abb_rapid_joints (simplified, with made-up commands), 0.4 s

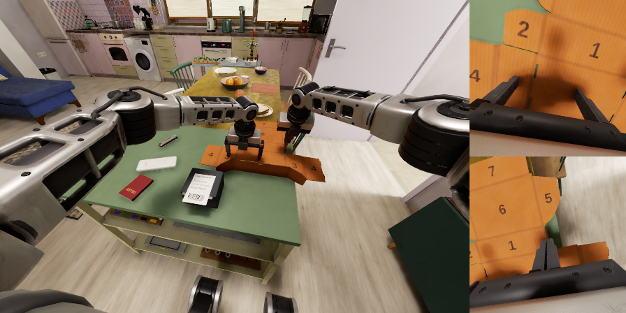R joints 91 7 -107 42 93 -65 37, 653 -95 57, 29 1 -96, 0 -100 -1, 1. L joints 86 11 -102 59 88 -72 50, 574 68 15, 13 0 -99, 2 -100 0, 110. Torso joints 206. Base. Camera 119 16 432, 72 14 -68, 19 -98 0
T_ROB_R: MoveAbsJ [90.8,6.9,-107.3,42.4,93.4,-65.1,37.0], v10, fine, tool0;
T_ROB_R: g_MoveTo 1.4;
T_ROB_L: MoveAbsJ [86.4,11.4,-102.3,59.1,88.0,-72.2,50.2], v10, fine, tool0;
T_ROB_L: g_MoveTo 109.7;
Set_torso [206.2];
Set_base [0.0,0.0,0.0];

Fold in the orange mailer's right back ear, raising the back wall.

T_ROB_R: MoveAbsJ [91.7,8.6,-108.0,47.0,92.2,-65.2,40.3], v50, fine, tool0;
T_ROB_R: g_MoveTo 0.5;
T_ROB_L: MoveAbsJ [84.4,11.0,-103.0,58.2,88.0,-71.1,48.5], v40, fine, tool0;
T_ROB_L: g_MoveTo 110.0;
Set_torso [205.0];
